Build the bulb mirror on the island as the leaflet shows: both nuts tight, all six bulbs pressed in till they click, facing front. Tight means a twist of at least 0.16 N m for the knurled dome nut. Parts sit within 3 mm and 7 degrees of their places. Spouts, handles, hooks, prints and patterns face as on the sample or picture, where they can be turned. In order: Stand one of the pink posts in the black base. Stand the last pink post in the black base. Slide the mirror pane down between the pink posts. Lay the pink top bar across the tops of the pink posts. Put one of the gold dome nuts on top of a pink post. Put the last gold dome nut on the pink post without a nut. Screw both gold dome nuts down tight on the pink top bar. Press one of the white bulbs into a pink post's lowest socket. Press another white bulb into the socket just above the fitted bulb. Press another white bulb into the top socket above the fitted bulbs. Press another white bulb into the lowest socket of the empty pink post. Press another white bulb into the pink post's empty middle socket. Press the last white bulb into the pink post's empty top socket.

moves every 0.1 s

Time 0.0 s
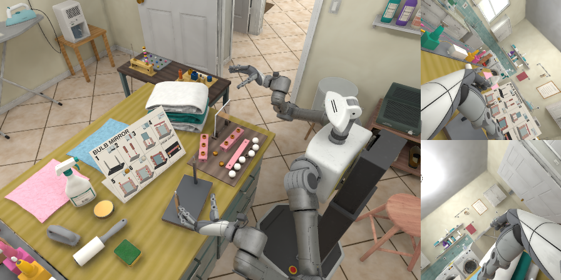C547 R528694542404510474473477594104t509490633i525612635m507613635r489613631e612771565 L485715376462508592591484538104t509510633i525388635m506387635r489387631e586767319

R502499500 L502499500
R502498500 L502498500
R502495500e499496500 L502495500e499496500
R501491500e500492499 L501491500e499492500
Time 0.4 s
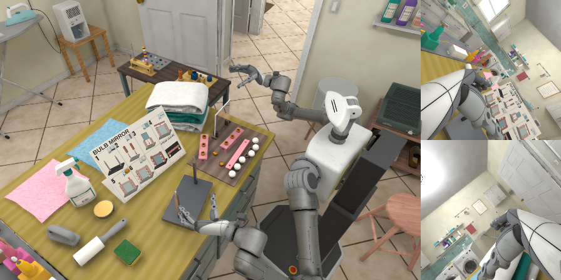C547 R528692542404510474473477593104t509490633i525612635m507613635r489613631e612770565 L485713376463508592591484538104t509510633i525388635m506387635r489387631e586767318

R501487500e500488499 L501487500e499488501
R502484500e500485499 L502483500e500485501
R502480500e500481500 L502479500e500481500
R502477500e499478500 L502476500e499477499
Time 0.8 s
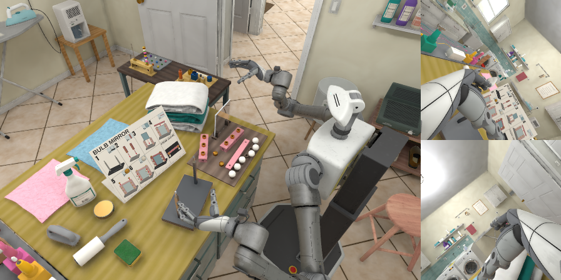C547 R528685542404510474473477593104t509490633i525612635m507613635r489613631e612764565 L485706376462508592591484538104t509510633i525388635m506387635r489387631e586760319

R502473500e497475501 L501473500e498475498
R502474500e497476500 L501474500e498476499
R502476500e499477500 L502476500e499478500
R502477500e499478500 L502476500e499478500
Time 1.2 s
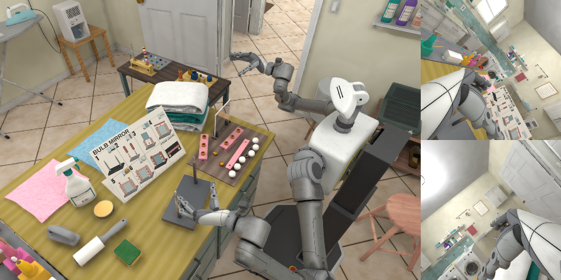C547 R528675542404510474473477594104t509490633i525612635m507613635r489613631e611753565 L485696376462508592591484538104t509510633i525388635m506387635r489387631e585750318

R502478500e500479500 L502478500e499479500
R502479500e500480500 L501479500e499480500
R502480500e500481499 L501480500e500481501
R502478500e500479499 L502478500e500479500
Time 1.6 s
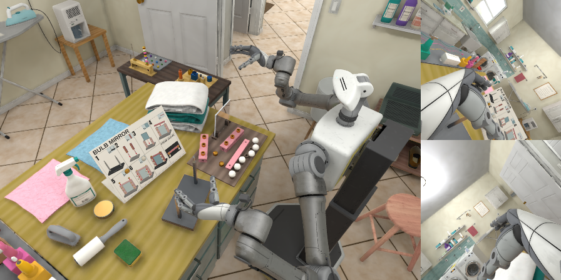C547 R528666542404510474473477594104t509490633i525612635m507613635r489613631e611745565 L485687376462508592591484538104t509510633i525388635m506387635r489387631e585741318

R502477500e499478500 L502476500e499478500
R502477500e499478500 L502477500e499479500
R502479500e500480499 L502479500e500480501
R502478500e500479499 L502478500e500479501
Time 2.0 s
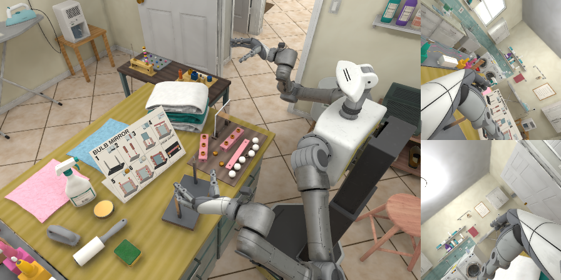C547 R528657542404510474473477594104t509490633i525612635m507613635r489613631e611735565 L485678376462508592591484538104t509510633i525388635m506387635r489387631e585732318

R502476500e499477500 L502476500e499477500
R502477500e499478500 L502477500e499478500
R502479500e500480500 L502478500e499480500
R502479500e500480500 L501479500e499480500
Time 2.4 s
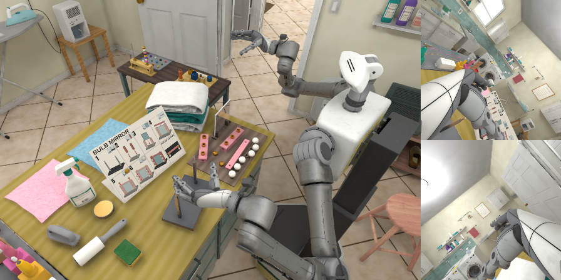C547 R528648542404510474473477594104t509490633i525612635m507613635r489613631e611726565 L485668376462508592591484538104t509510633i525388635m506387635r489387631e585723318

R502478500e499479500 L501478500e499479500
R502478500e499479499 L502478500e499480500
R502478500e499479499 L502477500e499479500
R502479500e500480500 L502479500e500480500
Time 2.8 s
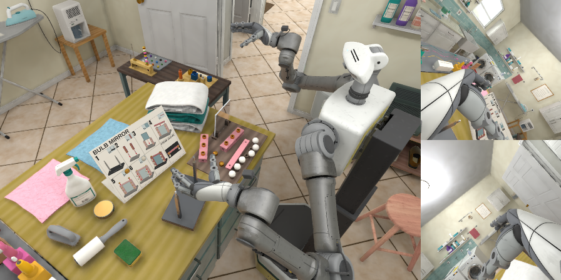C547 R528639542404510474473477594104t509490633i525612635m507613635r489613631e611717565 L485659376462508592591484538104t509510633i525388635m506387635r489387631e585714318

R502479500e500480500 L502479500e500480500
R502479500e500479500 L502478500e500480500
R502478500e500479499 L502478500e499479500
R502478500e500479499 L502478500e499479500
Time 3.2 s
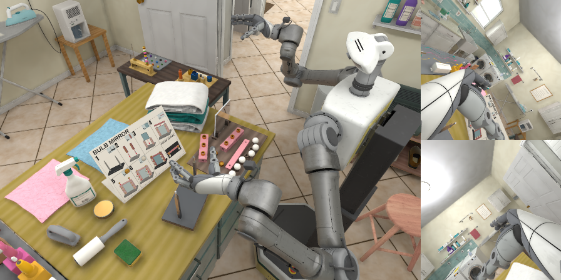C547 R528630542404510474473477593104t509490633i525612635m507613635r489613631e611708565 L485651376462508592591484538104t509510633i525388635m506387635r489387631e585705318

R502478500e500479499 L502478500e499480500
R502478500e500479500 L502477500e499479500
R502478500e499479500 L502477500e499479500
R502478500e499479500 L502478500e500479500
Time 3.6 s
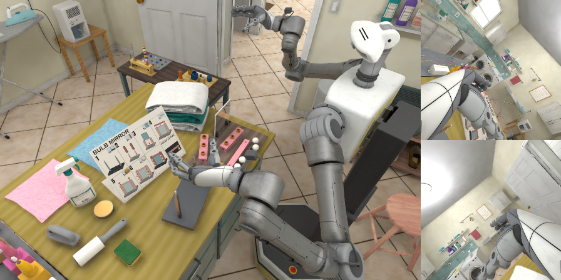C547 R528621542404510474473477594104t509490633i525612635m507613635r489613631e611699565 L485642376462508592591484538104t509510633i525388635m506387635r489387631e585696318

R502479500e500480499 L502480500e500480501
R502482500e502483499 L502482500e501483502
R502486500e503487499 L502486500e501486502
R502491500e501491499 L502490500e501491501
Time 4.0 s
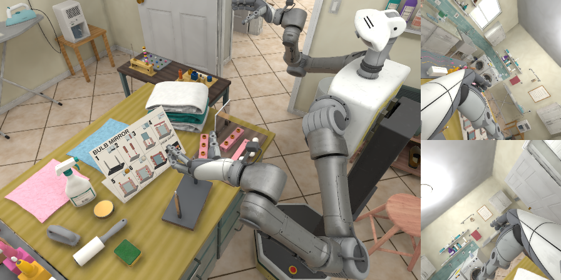C547 R528614542404510474473477594104t509490633i525612635m507613635r489613631e612692565 L485635376462508592591484538104t509510633i525388635m506387635r489387631e586688319

R502495499e500495500 L502494500
R502497499e499498500
hold
hold
hold
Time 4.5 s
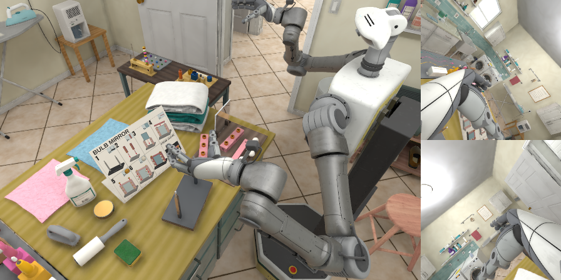C547 R528614542404510474473477593104t509490633i525612635m507613635r489613631e612691565 L484635376462508592591484538104t509510633i525388635m506387635r489387631e586687319

hold
Rr500491501
Rr499460495
Ri501500500r500435467
Rr501446447
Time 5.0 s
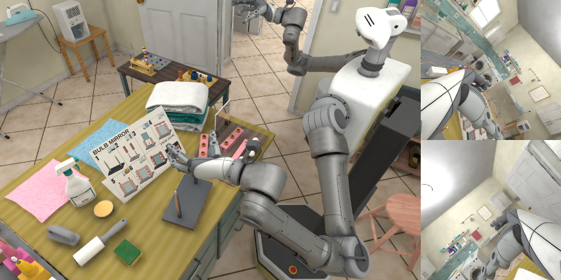C547 R528613542404510474473477594104t509490633i525612635m507613635r487554610e612691565 L485635376462508592591484538104t509510633i525388635m506387635r489387631e586687319

Rr502476454
Rr501496477
Rr500499492
Rr500501494
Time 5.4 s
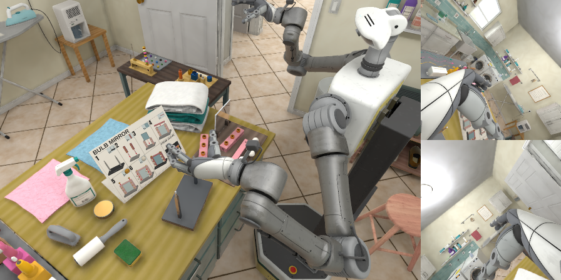C547 R528613542404510474473477593104t509490633i526612635m507613635r489542575e612691565 L485634376462508592591484538104t509510633i525388635m506387635r489387631e586687319

Rr500501496
Lr500509501
Lr499540495
Li501500500r500565467
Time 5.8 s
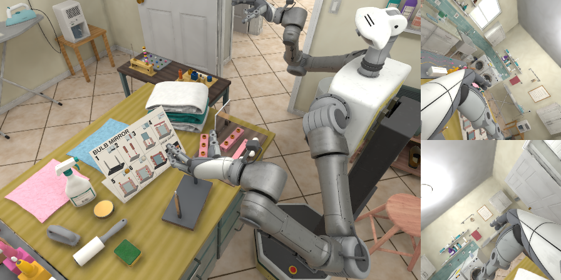C547 R528613542404510474473477593104t509490633i526612635m507613635r489543571e612691565 L485634376462508592591484538104t509510633i525388635m506387635r488418629e586687319

Lr500553446
Lr502524453
Lr501504477
Lr501501493
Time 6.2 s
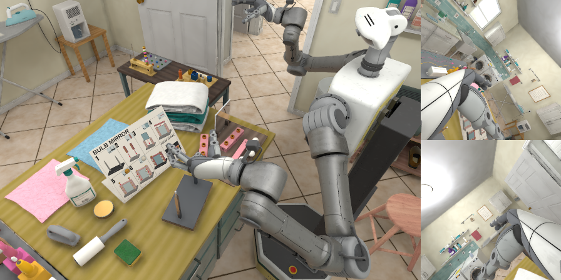C547 R528613542404510474473477593104t509490633i526612635m507613635r489543571e612691565 L485634376462508592591484538104t509510633i526388635m506387635r489457575e586687319

Lr500500495
L503498500
L503497504502502500500
L505494511504504500500e495500500
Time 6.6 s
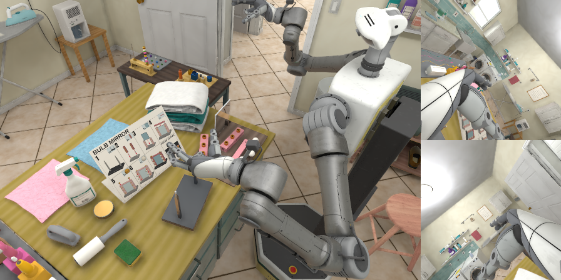C547 R528613542404510474473477594104t509490633i526612635m507613635r489543571e612691565 L485634377464506593592483536104t509510633i526388635m506387635r489457571e585687319

L506491518507507500500e494499499
L509489525510511500500e491499500
L511485530513513499500e488500501
L513481533516515498500e485499501
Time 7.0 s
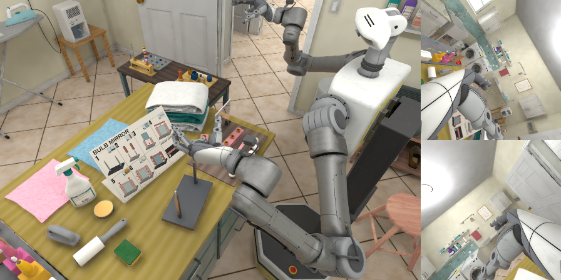C547 R528613542404510474473477594104t509490633i526612635m507613635r489543571e612691565 L489628389479492598596478518104t509510633i526388635m506387635r489457571e582687319

L514478534519517497500e484500501
L515476533522519494500e481500502
L514473531525520491500e479500503
L510473527528520487500e478499503
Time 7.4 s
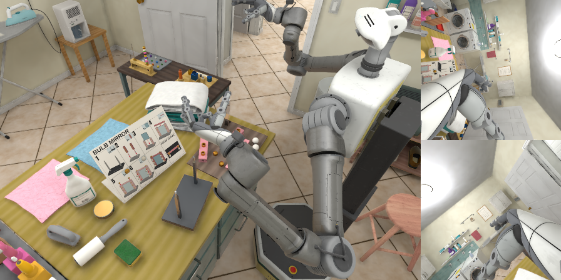C547 R528613542404510474473477594104t509490633i526612635m507613635r489543571e612691565 L495616402503460592593468483104t509510633i526388635m506387635r489457571e575686319

L504474523529519483500e477499504
L496477520529518479500e476498504
L487483519529518474500e474496505
L477493519528516468500e475497505
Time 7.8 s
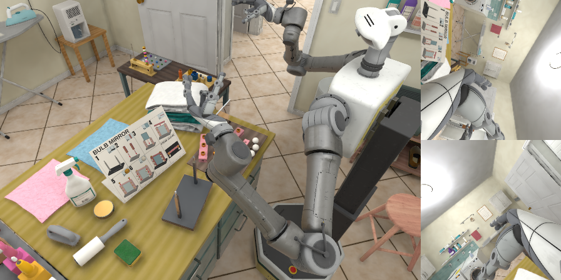C547 R528613542404510474473477594104t509490633i526612635m507613635r489543571e612691565 L490607410505424565570456443104t509510633i526388635m506387635r489457571e565684320

L467506521525514463500e475496506
L461521526520513459500e475494506
L458537532516512454500e475492506
L461554539511511451500e476491506
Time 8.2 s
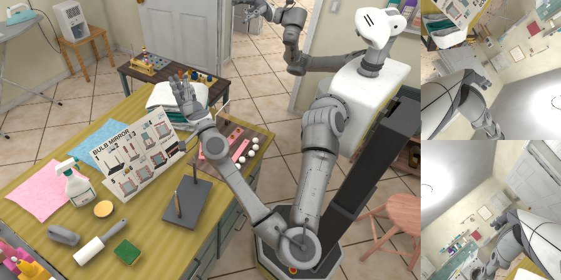C547 R528613542404510474473477594104t509490633i526612635m507613635r489543571e612691565 L471618420465417544525446420104t509510633i526388635m506387635r489457571e555682323

L468570545506510449500e476489506
L475577545505511445500e476489507
L480573539509512439500e475490509
L485567535514511434500e474490510
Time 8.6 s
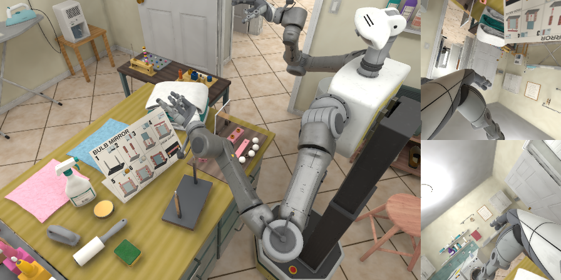C547 R528613542404510474473477594104t509490633i526612635m507613635r489543571e612691565 L458651438420461546469461413104t509510633i526388635m506387635r489457571e545681326

L492559532516509433500e473490512
L499554531515508434500e473490513
L507548531514506435500e474489512
L514539530512505439500e475488513
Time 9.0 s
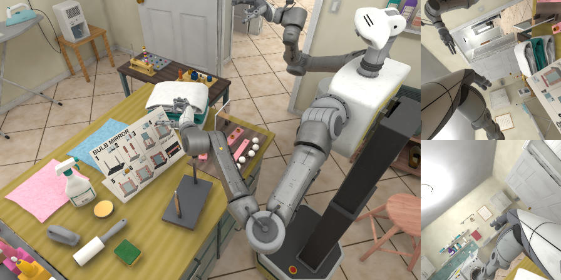C547 R528613542404510474473477594104t509490633i526612635m507613635r489543571e612691565 L457676452420530553453524415104t509510633i526388635m506387635r489457571e535679332

L519531527510504443500
L522524524507503448500
L523518521505502453500
L521512517504502459500e484490509
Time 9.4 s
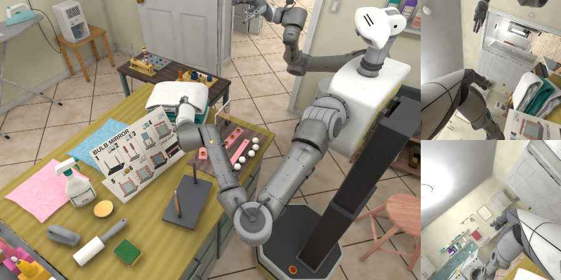C547 R528613542404510474473477594104t509490633i526612635m507613635r489543571e612691565 L467688462460569561482559422104t509510633i526388635m506387635r489457571e527676336

L519508514503502466500e486491508
L517504511502501472500e489495508
L514501508501501478500e491498508
L511500505501501485500
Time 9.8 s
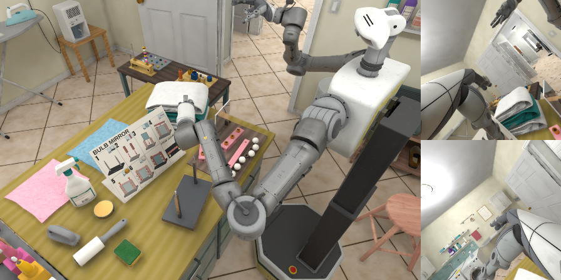C547 R528613542404510474473477594104t509490633i526612635m507613635r489543571e612691565 L474691466490576564505564424104t509510633i526388635m506387635r489457571e522673339

L507500503500500492500
L504499501500500497500
hold
hold
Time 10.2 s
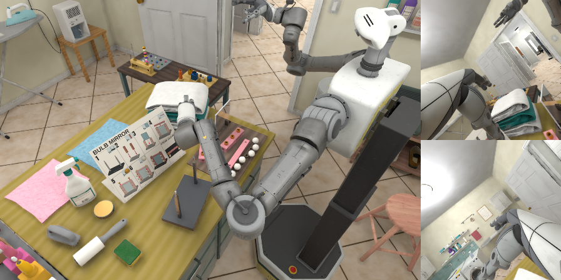C547 R528613542404510474473477594104t509490633i526612635m507613635r489543571e612691565 L475691467494577564508564424104t509510633i526388635m506387635r489457571e522673339

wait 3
L503498500
L503497500
hold
hold
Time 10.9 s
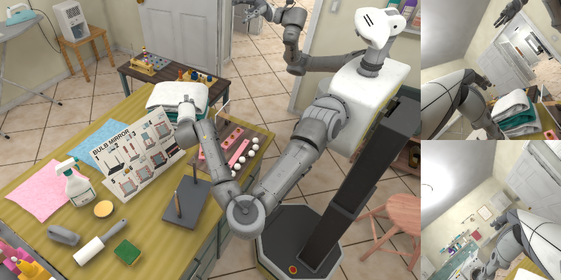C547 R528613542404510474473477594104t509490633i526612635m507613635r489543571e612691565 L476691467494577564508564424104t509510633i526388635m506387635r489457571e522672339

hold
R501501501 L502499500
R498507504503499496500
R492519509507498489500e509500507
R486535516511496482500e516500511
